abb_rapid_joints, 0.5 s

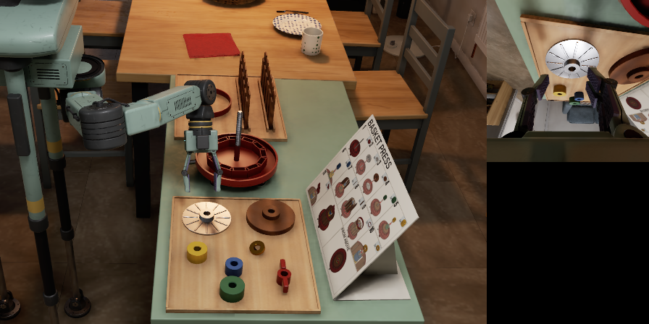R joints 78 111 -86 138 -92 102 -38, 554 -165 92, 5 -52 -85, 99 12 -1, 66. Torso joints 583. Base. Camera 522 -1548 1187, 8 80 -59, 100 -5 7
MoveAbsJ [78.3,111.3,-86.4,138.4,-92.0,102.2,-37.8], vmax, fine, tool0;
g_MoveTo 66.2;
Set_torso [583.3];
Set_base [0.0,0.0,0.0];

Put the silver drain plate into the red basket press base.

MoveAbsJ [77.5,110.9,-93.2,133.1,-97.1,102.0,-36.2], vmax, fine, tool0;
